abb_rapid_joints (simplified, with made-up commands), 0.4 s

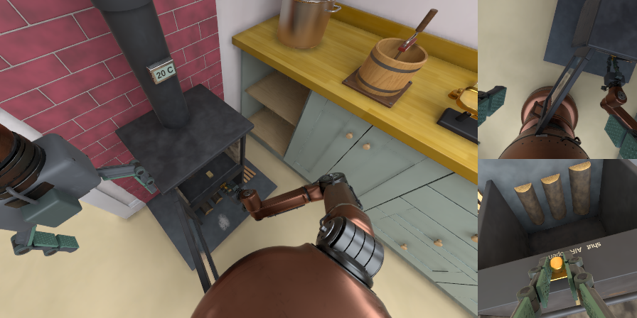R joints 24 54 -55 113 -12 -56 82, 616 -260 398, 68 1 -73, -1 100 1, 22. L joints 153 61 -94 92 -47 100 -117, 507 64 1036, 0 0 -100, 0 -100 0, 138. Torso joints 113. Camera 288 -47 1380, 37 -35 -86, -69 -73 0
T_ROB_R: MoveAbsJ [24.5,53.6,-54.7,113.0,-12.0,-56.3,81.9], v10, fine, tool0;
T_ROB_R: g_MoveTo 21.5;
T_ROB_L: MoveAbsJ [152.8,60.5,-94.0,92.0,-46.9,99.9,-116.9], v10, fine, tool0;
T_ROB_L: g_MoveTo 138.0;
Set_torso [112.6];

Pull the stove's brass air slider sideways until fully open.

T_ROB_R: MoveAbsJ [23.0,55.9,-55.0,118.1,-13.0,-59.3,82.6], v60, fine, tool0;
T_ROB_R: g_MoveTo 58.7;
T_ROB_L: MoveAbsJ [152.7,60.7,-94.0,92.1,-46.9,100.0,-116.8], v10, fine, tool0;
